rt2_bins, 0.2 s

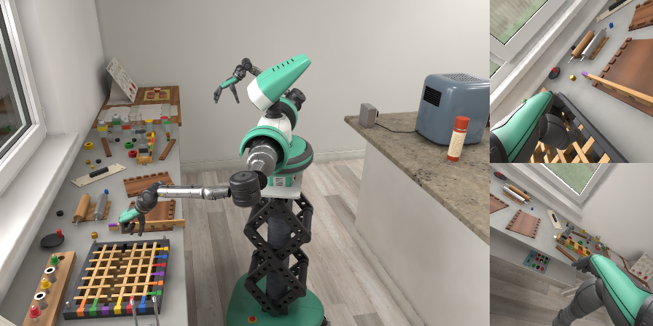R 319 -398 332, 1 1 -100, 98 17 1, 96, tips 15 -12 123, 21 106 124, 4 106 125, -13 107 122, -28 104 102. L 463 487 86, -1 0 -100, -100 5 1, 9, tips 15 -30 125, 15 -64 126, 6 -43 74, -10 -40 66, -21 -39 59. Base. Camera -175 1567 962, 18 -88 -44, -98 -20 -1

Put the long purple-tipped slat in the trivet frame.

0 128 128 128 128 128 128 0 128 128 128 128 128 128 128 128 128 128 128 128 128 128 128 131 105 128 129 128 78 233 128 128 128 128 128 128 128 128 128 128 128 128 128 128 128 128 128 128
